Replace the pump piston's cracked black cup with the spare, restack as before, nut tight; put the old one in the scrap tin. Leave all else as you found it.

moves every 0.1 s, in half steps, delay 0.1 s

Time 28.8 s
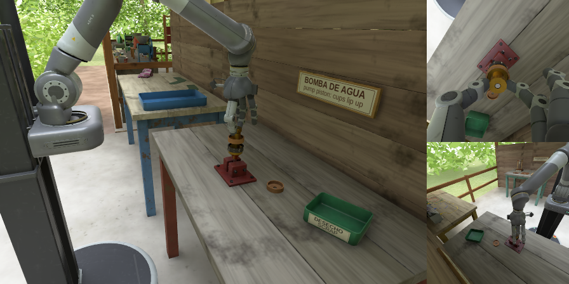C523 R522577467500600499538500592028t500473676i530595676m500524678r470595676e434464474

R500496500502396501500
R500496500500396500500
R500496500500398500500
R498496499500398500500
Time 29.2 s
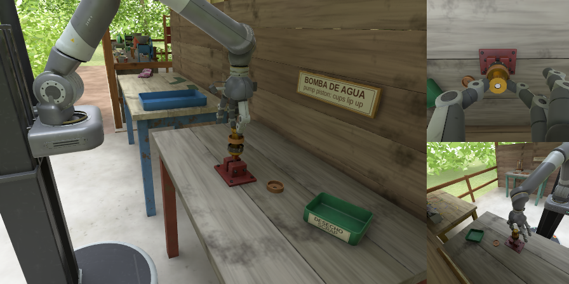C523 R522577467500600500459500591028t500473676i530595676m500524678r470595676e434463467

R500496500500426500500
R500496500500468500500
hold
hold
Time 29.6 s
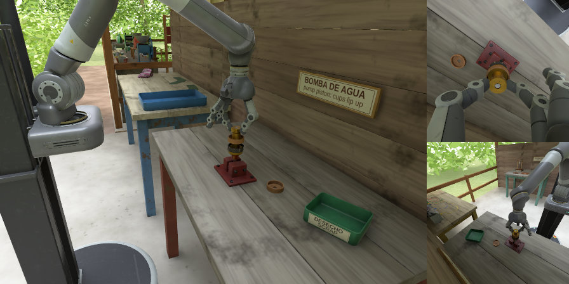C523 R522577467500600500418500557028t500473676i530595676m500524678r470595676e434463464

Rt500507498m500488496
R500496500500504500500t500502499m500497499
R500496500500512500500t500499500m500501500
R500498500500526500500t500498500m500502500e498500515
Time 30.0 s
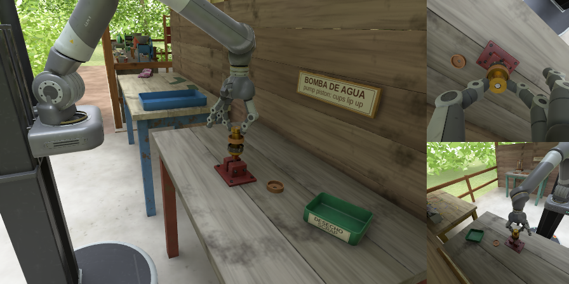C523 R522577467500600500419500559030t500472676i530595676m500526678r470595676e434463464

R500500500500558500500t500496500m500503500
R499500502500588500500t500495500i500502499m500504500r500502499
R500500500500600500500i500516492r500514493
R500500500500604500500t500498500i500519489r500520489
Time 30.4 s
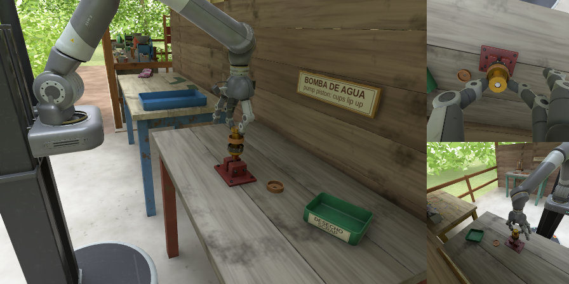C523 R522577467500600500458500591038t500468676i530596676m500529679r470596675e434463467

R500500500500606500500i500516490r500519488
R500500500500606500500i500512491r500515489
R500500500500606500500i500511491r500510492
R500500500500608500500i500509493r500507495
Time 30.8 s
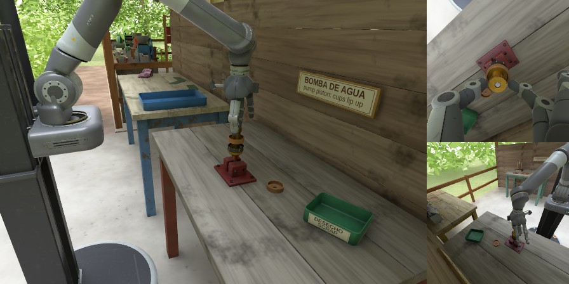C523 R522577467500600500538500592040t500467676i530617663m500531679r470619661e434464473

R500500500500608500500r500504497e501508536
R501500498500606500500
R501500498500606500500i500501499
R499500497500608500500
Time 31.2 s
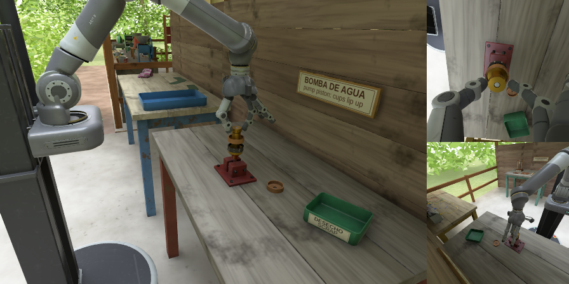C523 R523577467500600500594500534040t500467676i530624657m500531679r470625657e434466480

R498500499500608500500
R500500500500608500500
R500500500500606500500e503518542
R498500499500606500500
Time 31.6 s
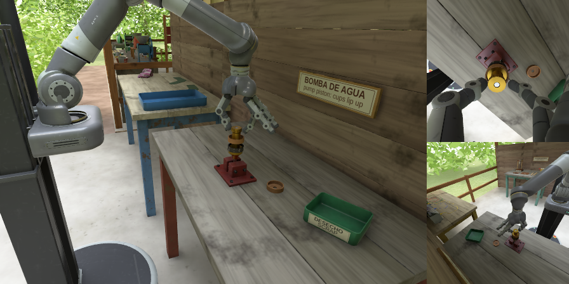C523 R522577467500600500588500453040t500467676i530625657m500531679r470625657e434468487

R498500499500606500500
R498500499500608500500
R498500499500608500500
R500500500498608499500e505532550
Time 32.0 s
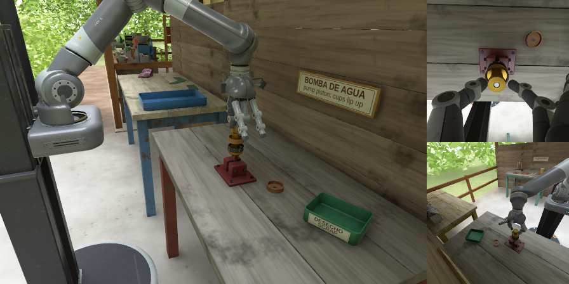C523 R522577467500600500524500403040t500467676i530625657m500531679r470625657e435472496

R499500502500606500500
R499500502500606500500
R498500499500606500500
R500500500500608500500e509550550
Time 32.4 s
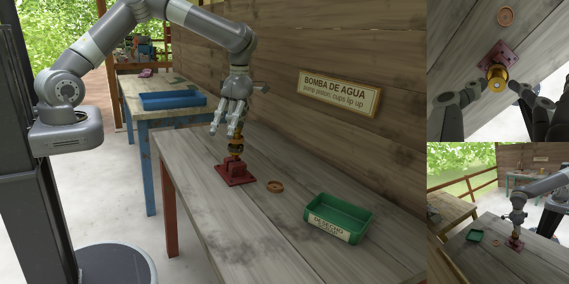C523 R522576467500600500445500417040t500467676i530625657m500531679r470625657e436480506

R499500502500608500500
R499502502500606500500
R500500500500606500500
R500500500500606500500
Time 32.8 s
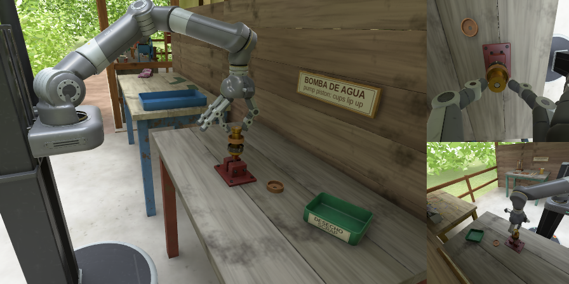C523 R522576467500600500401500485040t500467676i530625657m500531679r470625657e438491517

R502500501500606500500
R500502500500606500500
R500502500500608500500
R500500500502604501500e519570519
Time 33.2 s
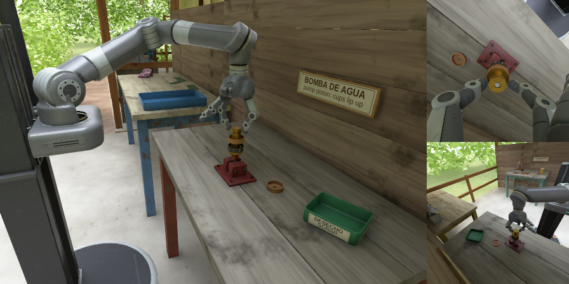C523 R522576467500600499422501563040t500467676i530625657m500531679r470625657e441504524

R502500501502570501500
hold
R499500497500502500500
hold
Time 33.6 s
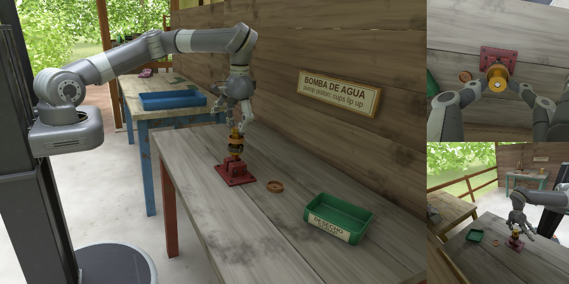C523 R522576467500600500455500589040t500467676i530625657m500531679r470625657e443515527

R500500500500500500500t500503500m500496500
Rt500505500m500494500
R500500500500498500500t500505500m500494500e504508500
R500500500500496500500t500505500m500494500e503510502
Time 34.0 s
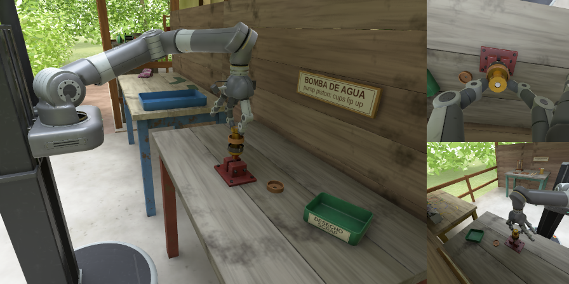C523 R522576467500600500455500589034t500470676i530625657m500527679r470625657e443515527

R500500500500494500500t500503499i500499501m500494498
R498500499500486500500t500507498i500494505m500488496r500496503
R498500499500474500500t500511496i500493506m500482493r500492507
R498500499500446500500i500492506r500493506
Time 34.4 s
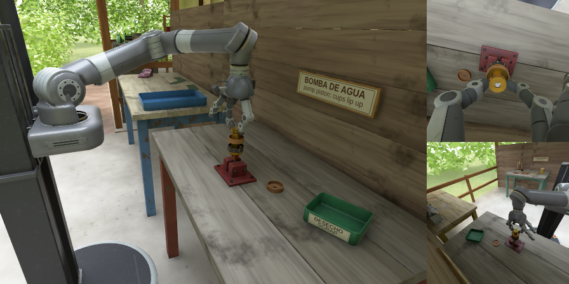C523 R522576467500600500447500585031t500471676i530622660m500526679r470622659e443515527

R498498499500412500500t500512497i500492506m500482494r500492506
R498498499500396500500t500511497i500492506r500492506
R498498499500392500500i500492505r500492506
R498498499500392500500i500492505r500492505
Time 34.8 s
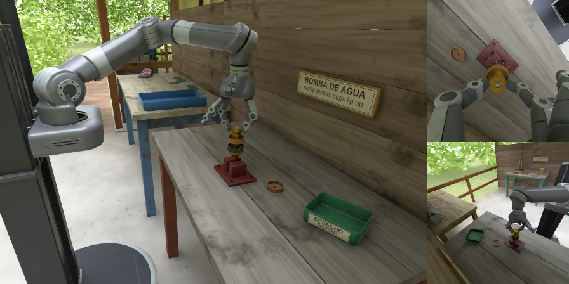C523 R522576467500600500406500533030t500471676i530612667m500525678r470612667e441504524

R498498499500394500500i500492505r500495503
R498498499500394500500i500492505
R498498499500394500500i500492505r500496502
R499498497500394500500
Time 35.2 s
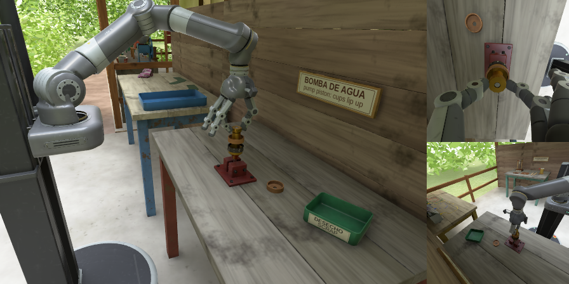C523 R522576467500600500412500453030t500471676i530602673m500525678r470606671e438490516

R499498497500392500500r500495503e489456460
R498498499498392499500i500499500r500495502
R498498499498394499500
R499496497500394500500
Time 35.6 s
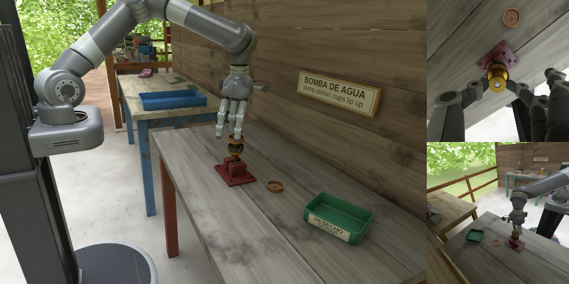C523 R522576467500600500475500403030t500471676i530598675m500525678r470599674e435480507

R499498497499394502500t500512496i500498501r500496502
R499498497499392502500
R499496497500392500500
R499496497502394501500
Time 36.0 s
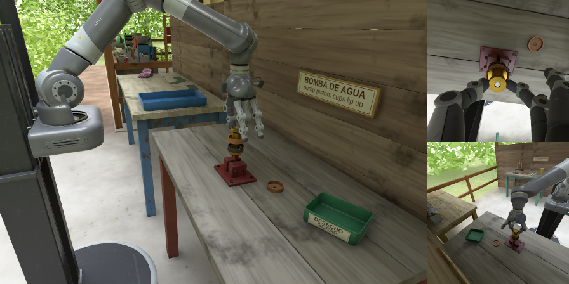C523 R522576467500600499555499416030t500471676i530596676m500525678r470596676e434472496

R499496497500394500500e499484464
R501496498500394500500
R498496499500394500500
R499496497500394500500
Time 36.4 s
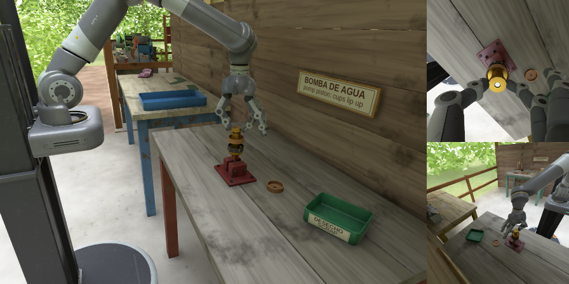C523 R522576467500600500599500484030t500471676i530596676m500525678r470595676e433468487

R501496498500394500500
R500496500499394502500
R500496500499392502500
R501496498500392500500
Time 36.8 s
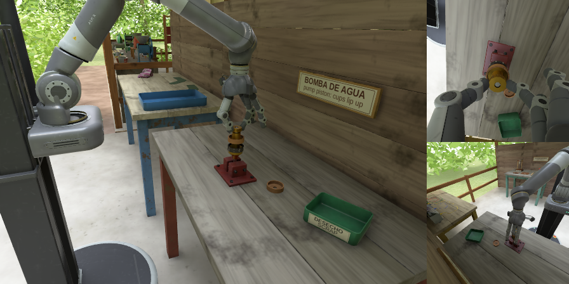C523 R522576467500600499579500562030t500471676i530596676m500525678r470595676e433465479

R498496499500394500500e498494476
R498496499500394500500
R500496500499394502500
R498496499499394502500
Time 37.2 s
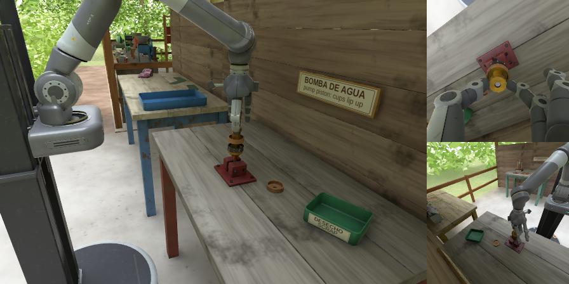C523 R522576467500600500508500600030t500472676i530596676m500525679r470595676e433464473

R498496499502396501500
R498496499502398501500
R498496499500398500500
R498496499500426500500
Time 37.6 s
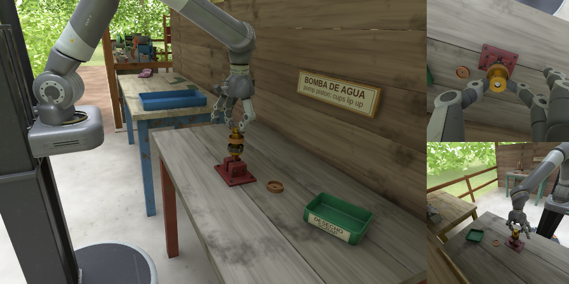C523 R522576467500600500434500575029t500472675i530596676m500525678r470595676e433463467

R498498499500468500500
hold
hold
Rt500507498i500499500m500488496
R500498500500504500500t500502499i500499500m500496499
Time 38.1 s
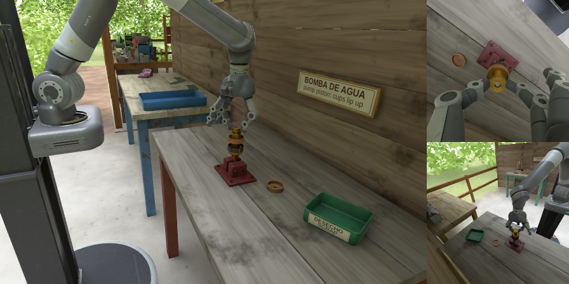C523 R522576467500600500418500557029t500472675i530596676m500525678r470595676e433463464

R500498500500514500500t500499500i500501500m500501500
R500498500500526500500t500498500i500501500m500502500
R499498502500558500500t500497500m500503500e498500522
R499500502500588500500t500496500m500503500
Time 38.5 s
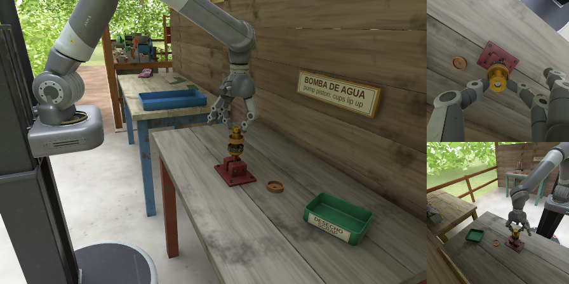C523 R522575467500600500424500566033t500471676i530596676m500527679r470595676e433463465

R501502503498600499500t500496500
R501502498500602500500t500498500i500507497m500503500r500507497
R500500500500604500500i500516491m500502499r500517491
R500498500500606500500i500520487m500501499r500517490
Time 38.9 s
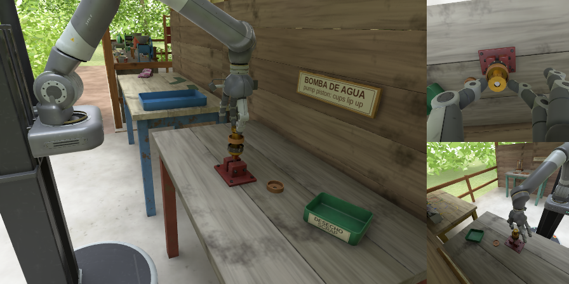C523 R522576467500600500487500599040t500467676i530598675m500530679r470597676e433463471

R502500501500608500500i500516489r500515490
R501500498500608500500i500511491r500512491
R501500498500608500500i500508493r500511491e500508535
R500500500500608500500
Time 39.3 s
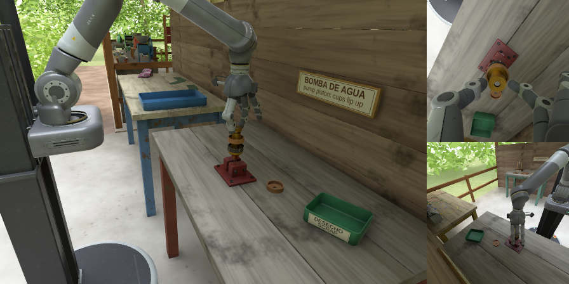C523 R522576467500600500565500576041t500467676i530620662m500531678r470617664e433464476

R499500502500606500500i500505496r500505496
R501500498500606500500
R499500497500608500500i500505496
R500500500500608500500i500504496
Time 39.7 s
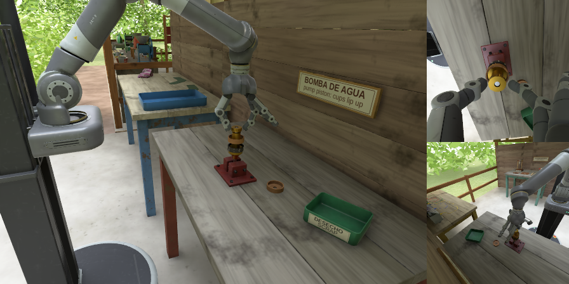C523 R522576467500600500600500504041t500467676i530621660m500531678r470625657e434467484

R498500499500606500500i500502498e502518543
R499500497498608499500
R500502500498608499500
R499502502500606500500
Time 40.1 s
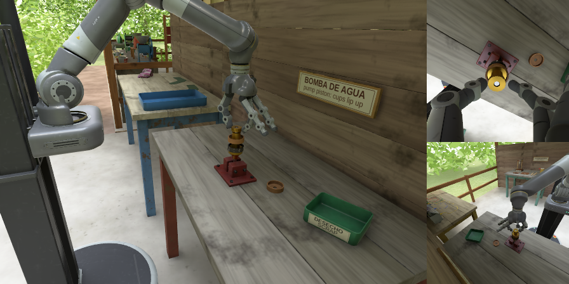C523 R522576467500600500570500428041t500467676i530624657m500531678r470625657e434470493

R498500499500606500500
R498500499500608500500
R497500501500608500500e506538551
R499502502500606500500
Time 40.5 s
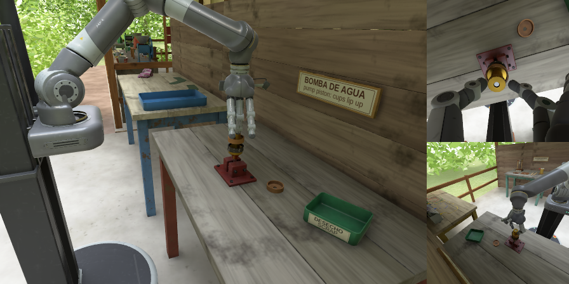C523 R522576467500600500493500400041t500467676i530624657m500531678r470625657e435476502

R500502500500606500500
R500500500500608500500
R500500500500606500500
R499502502500606500500
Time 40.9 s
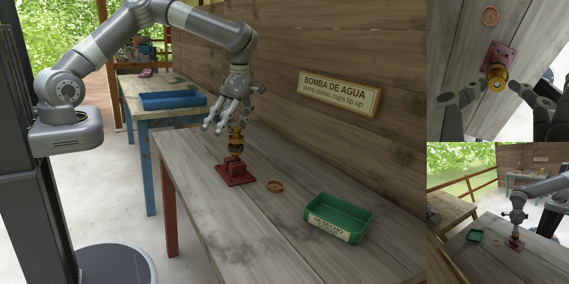C523 R522576467500600500422500438041t500467676i530624657m500531678r470625657e437486513

R500502500500606500500
R500500500500606500500e514566539
R500500500500608500500
R500502500500608500500
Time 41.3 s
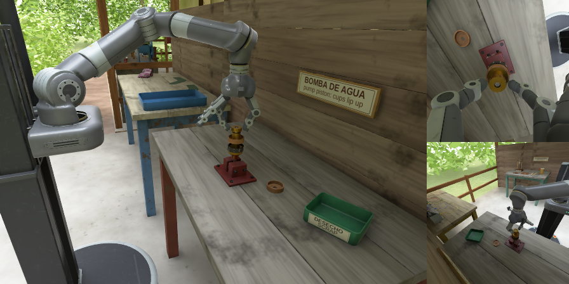C523 R522576467500600500401500516041t500467676i530624657m500531678r470625657e439499522

R500502500500606500500
R500502500500602500500
R502500501500570500500
R500500500502526501500
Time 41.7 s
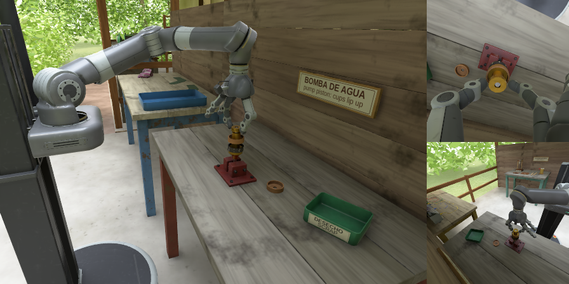C523 R522576467501600499444501583041t500467676i530624657m500531678r470625657e443514527

R498500499502504501500
hold
Rt500502500m500498500
R500500500500498500500t500505500m500495500e501508503
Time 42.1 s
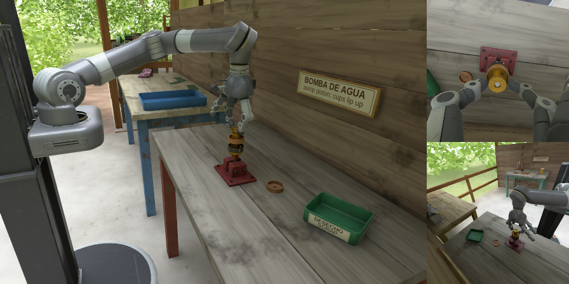C523 R522576467500600500455500589041t500467676i530624657m500531678r470625657e443515527

Re502514504
R500500500500496500500t500505500m500495500
R501500498500494500500t500499500m500495500
R500500500500486500500t500501500m500499500
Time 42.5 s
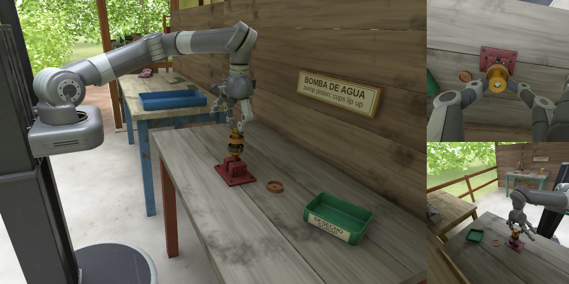C523 R522576467500600500454500589032t500471676i530624657m500526678r470625657e444517527

R500500500500474500500t500504499i500498501m500495498r500499501
R498500499500446500500t500508498i500493506m500490497r500495505
R498500499500412500500t500509497i500493506m500488496r500492507
R498498499500396500500t500510497i500492506m500486495r500492507
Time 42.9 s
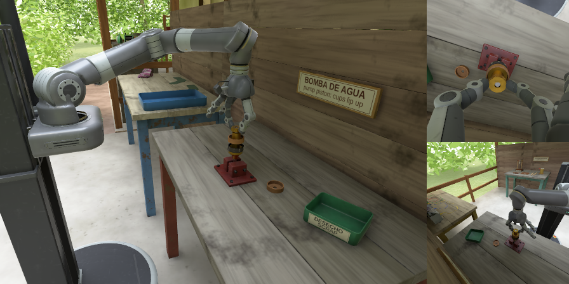C523 R522576467500600500434500575030t500471676i530622659m500525678r470623658e443513526

R498498499500394500500t500510497i500492506m500485495r500492506
R498498499500392500500i500492506r500491506
R498498499500392500500i500492505r500493505
R498498499498394499500i500492505r500492505e487446468
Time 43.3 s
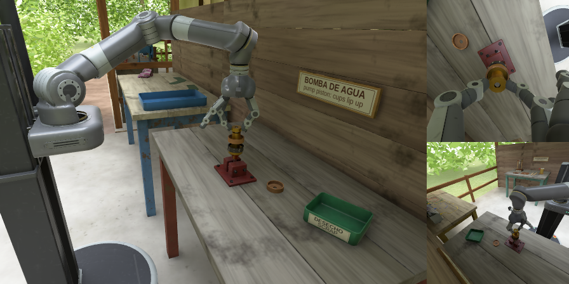C523 R522576467500600500400500503029t500472676i530612667m500524677r470612667e439498521

R499498497498394499500i500492505r500492505
R498498499500394500500i500492505r500495503
R499498497500394500500i500493504r500496502
R499498497500392500500
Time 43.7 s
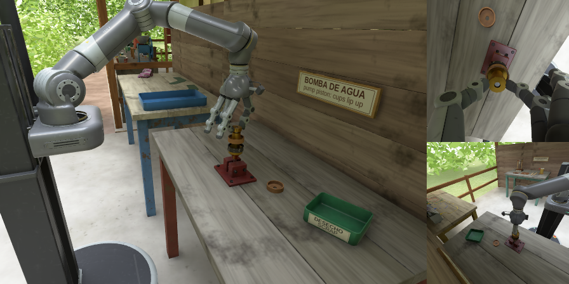C523 R522576467500600500430500428029t500472676i530602673m500524677r470604672e436485512

R499496497500392500500r500497501
R499496497500394500500r500496502e494466456
R499498497500394500500
R499496497500394500500i500499500r500496502
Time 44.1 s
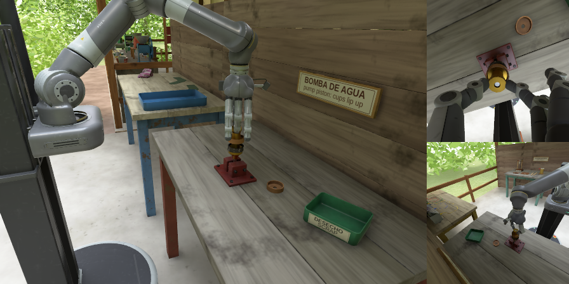C523 R522576467500600500506500400029t500472676i530598675m500524677r470600674e435476502

R499496497500394500500
R501496498500394500500
R501496498500394500500i500497501r500498500
R499498497500392500500
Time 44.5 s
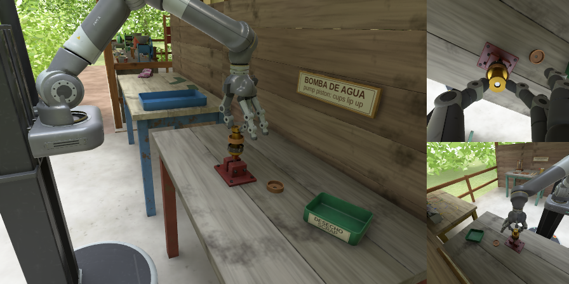C523 R522576467500600500577500437029t500472676i530597675m500524678r470596676e434470492

R498496499500392500500e498486468
R500496500500394500500
R500496500500394500500
R500496500500394500500
